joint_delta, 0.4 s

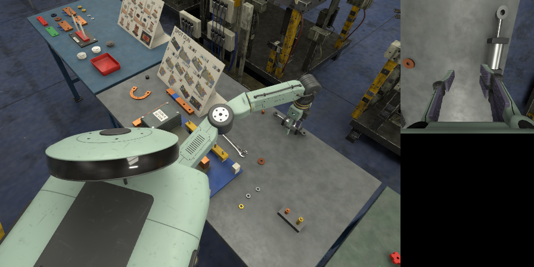R joints 18 107 96 43 -106 -99 61, 743 -434 95, 1 0 -100, 85 -53 1, 54. Torso joints 613. Base. Camera -97 -244 1005, 59 17 -79, 28 -96 0

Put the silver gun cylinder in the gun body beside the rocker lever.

R500501499501500499499500 B571491500
